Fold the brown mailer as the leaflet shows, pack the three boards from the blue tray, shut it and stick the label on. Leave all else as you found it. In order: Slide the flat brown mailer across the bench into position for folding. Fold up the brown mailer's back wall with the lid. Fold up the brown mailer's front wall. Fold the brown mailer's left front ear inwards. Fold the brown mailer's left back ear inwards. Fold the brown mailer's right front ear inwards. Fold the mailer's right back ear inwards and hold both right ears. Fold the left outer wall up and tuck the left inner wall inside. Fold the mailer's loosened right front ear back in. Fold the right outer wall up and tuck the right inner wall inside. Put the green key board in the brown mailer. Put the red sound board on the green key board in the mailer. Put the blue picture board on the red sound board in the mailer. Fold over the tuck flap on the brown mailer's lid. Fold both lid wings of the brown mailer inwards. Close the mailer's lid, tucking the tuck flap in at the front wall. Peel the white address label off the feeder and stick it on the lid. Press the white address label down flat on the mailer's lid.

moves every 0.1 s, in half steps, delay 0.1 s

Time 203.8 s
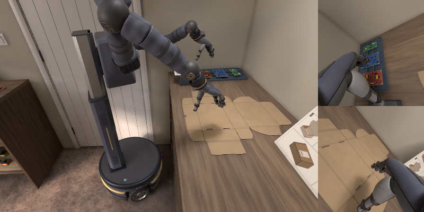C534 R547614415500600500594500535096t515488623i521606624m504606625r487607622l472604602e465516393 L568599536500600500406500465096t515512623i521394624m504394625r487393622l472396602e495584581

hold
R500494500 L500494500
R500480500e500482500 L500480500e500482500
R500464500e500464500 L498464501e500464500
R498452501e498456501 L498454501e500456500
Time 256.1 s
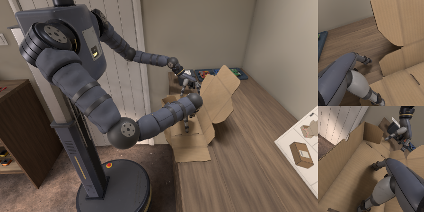C534 R524644424501600504500496600096t515487623i523605625m506606625r490540566l479539560e469589346 L540640488501591459400500496096t515512623i524398626m506393625r490460566l479461560e444590542

L489508453
L483506454
L478502469502502499500
Rm500490502 L471500488506506498500
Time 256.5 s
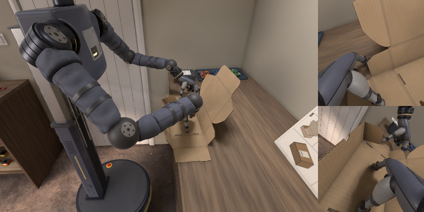C534 R524644424501600504500496600096t515487623i523605625m506606625r490540566l479539560e469589346 L537640480501591460400500496096t515512623i524398626m506393625r490460566l479461560e443593539

L468498501510512496500i500495498
L467496504514520496500i500495498
L468492506517530494500i500495498
L473490505522542491500i500495498
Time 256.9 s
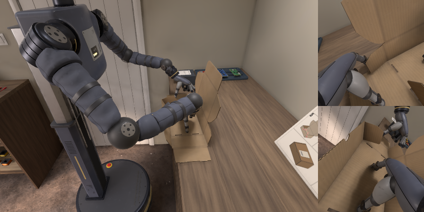C534 R524644424501600504500496600096t515487623i523605625m506606625r490540566l479539560e469589346 L528639480500595470401504512096t515512623i523396625m506393625r490460566l479461560e439590545

L477488505528552487500i501495498
Rt499512503 L485488502529556486500i501495498
L491488494528558485500
L499488484527558483500
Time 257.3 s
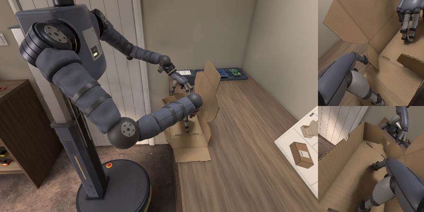C534 R524644424501600504500496600096t515487623i523605625m506606625r490540566l479539560e469589346 L524636482502599488412507546096t515512623i523394624m506393625r490460566l479461560e441583550

L503492472523554481500
Rm500490503 L508498457516546480500
L510506444510536482500
L511512439504520483500
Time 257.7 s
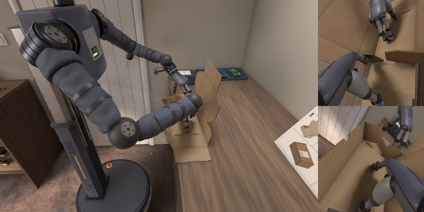C534 R524644423501600504500496600096t515487623i523605625m507607625r490540566l479539560e469589346 L524635473517599501439510579096t515512623i523395624m506393625r490460566l479461560e448581549

Rm499490503 L514516444501504487500
L518520453500494493500i500499500
L523522462498490497500
L527524469496488498500i500501500
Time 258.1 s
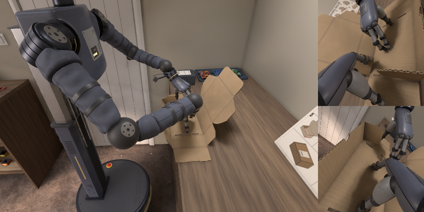C534 R524644423501600504500496600096t515487623i523605625m506607626r490540566l479539560e469589346 L527638463523597501439513578096t515512623i524393624m506394625r490460566l479461560e450586543

Rm499490502 L525520480497488499500i500501500
L515512490
Lm500499501
hold
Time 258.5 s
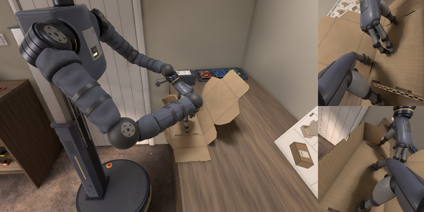C534 R524644423501600504499496600096t515487623i523605625m506607625r490540566l479539560e469589346 L530640460524597501435515574096t515512623i524394624m506394625r490460566l479461560e451592536

hold
Lm500499500
hold
Rm500489502
Rt498511503 L504504500m500498499
hold
L498498508500504500500
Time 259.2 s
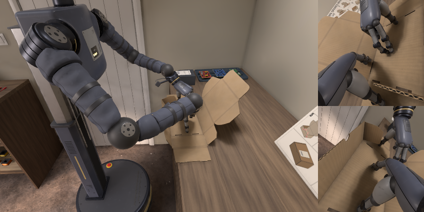C534 R524644424501600504500496600096t515487623i523605625m506606625r490540566l479539560e469589346 L530640460524597501435515574096t515512623i524394624m507393625r490460566l479461560e451592536

Rm500490502 L482484528503512501500
L478476547503516505500m499500500
L485478559502512511500
L498484560500506512500m500501500
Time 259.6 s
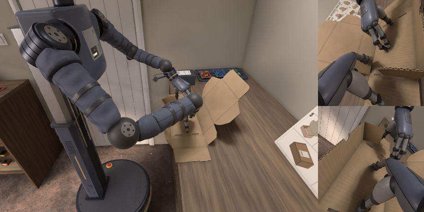C534 R524644424501600504500496600096t515487623i523605625m506606625r490540566l479539560e469589346 L526636467522597501441513580096t515512623i524394624m506392625r490460566l479461560e449586543

Rt498512503 L507488557501502509500
L514488553
Rm499490502 L518490550499500503500
Rt499512503 L517492539
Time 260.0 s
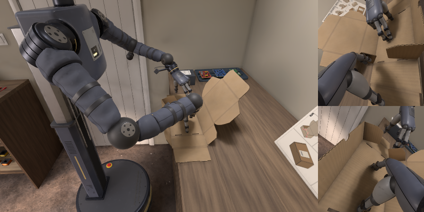C534 R524644424501600504500496600096t515487623i523605625m506606625r490540566l479539560e469589346 L526633479518598501442510581096t515512623i524394624m506393625r490460566l479461560e448577551

L512496519
Rt499513503 L508502505
hold
hold
hold
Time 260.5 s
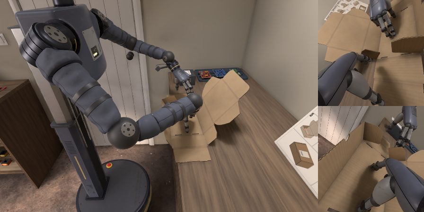C534 R524644423501600503499497600096t515487623i523605625m506607625r490540566l479539560e469589346 L528632483517598501442510581096t515512623i524394624m506393625r490460566l479461560e448575553

hold
Rt499512503 L504504500
L504506500
hold
L504504500
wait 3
Rt499511503
hold
Rm500490503
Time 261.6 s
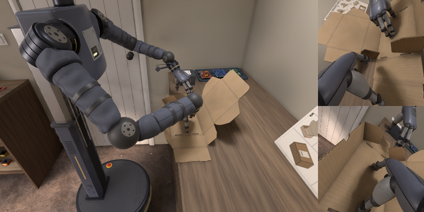C534 R524644424501600504499496600096t515487623i523605625m506606625r490540566l479539560e469589346 L528632483517598501442510581096t515512623i524394624m506393625r490460566l479461560e448575553

L504502500
R498504494 L501476502e504482510
R498464494 L499440506
R501428497 L495416503501502502500
R498406497499500498500t501496499m500504499 L487412499501504502500
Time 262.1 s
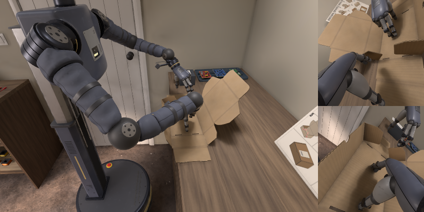C534 R524641423500600502499498600091t514496625i523605625m506598628r490540566l479539560e469588345 L528626483517598501442510581096t515512623i524394624m506393625r490460566l479461560e448571556

R483410480499500491500t501492498m500508498 L487436472500514504500
R466422458502500480500t501492498m500508498 L491470437501528509500
R453450433501502468500t500495498 L496494415502536511500
R441476414502502461500m500502499 L499504408501538513500
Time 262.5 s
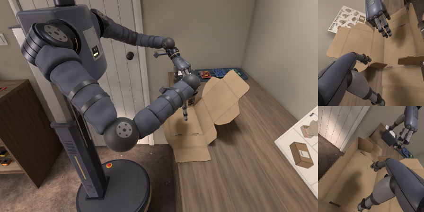C534 R520620417511599502500498600096t515490624i523605625m506605626r490540566l479539560e464582330 L525612475513599499454507589096t515512623i524394624m506393625r490460566l479461560e456569552

R434488407503502456500 L496508408501538513500
R430492407502502454500t500499500 L496510411502538511500
R430492407502502454500 L495522421501534509500
R432494408503504456500 L497540431500526507500
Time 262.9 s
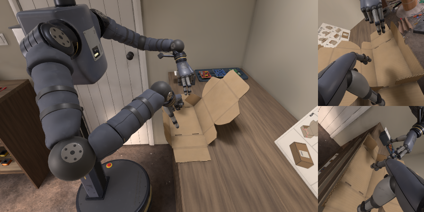C534 R509617399539592502501497600096t515488623i523605625m506606625r490540566l479539560e444575311 L524614457504600499478502597096t515512623i524394624m506393625r490460566l479461560e467573541

R448496429502502466500 L499544453500516504500
R467500459501500478500 L501534478
R480504475499500487500 L501528494
R483506477500500488500 L502528499498500501500
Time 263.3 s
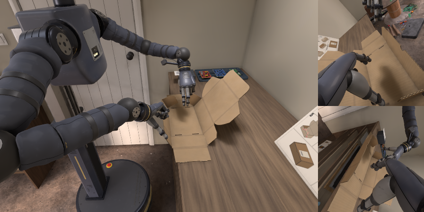C534 R498615383563578503501495600096t515488623i523605625m506606625r490540566l479539560e423553297 L524622446500600499491501600096t515512623i524394624m506393625r490460566l479461560e473577531

R482504476500502488500 L501526497
R480504472500502488500 L498526494
R478506473500500488500e480468494 L498526494
R474524478500500488500e472494501 L500542493
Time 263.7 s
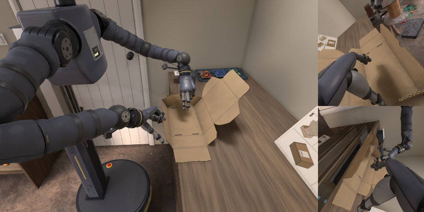C534 R494616378569572502502495600096t515488623i523605625m506606625r490540566l479539560e418546295 L524628445499600498491502600096t515512623i524394624m506393625r490460566l479461560e472580529

R468546483501500490500 L501562490
R468564483500500493500 L500570488
R474572488500500496500 L499560491
R486570497 L498550494
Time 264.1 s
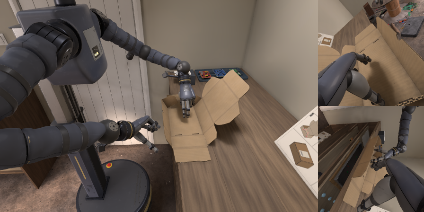C534 R488624374574568503501495600096t515488623i523605625m506606625r490540566l479539560e409551297 L524639444499600498491502600096t515512623i524394624m506393625r490460566l479461560e471584525

R506562501 L501540497
R520554502 L499538503
R529548501 L499538506t500497501
R529538501 Lt500496502m499498502
